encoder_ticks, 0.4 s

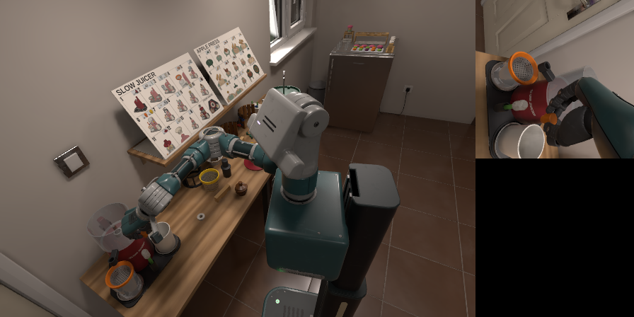R joints 85 25 -84 108 47 -85 45, 557 31 984, 18 -30 -94, 86 51 0, 13, tips 15 32 125, 23 59 126, 7 60 126, -10 43 56, -22 41 51. Torso joints 669. Base. Camera 47 386 1661, 26 -73 -63, -96 -25 -12
3019,2329,1091,3274,2581,1081,2561,13,15,32,125,23,59,126,7,60,126,-10,43,56,-22,41,51,669,0,0,2048

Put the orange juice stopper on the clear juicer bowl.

3060,2165,1109,3019,2634,1154,2438,1,17,49,120,22,51,123,6,50,122,-10,43,56,-21,41,51,667,0,0,2048
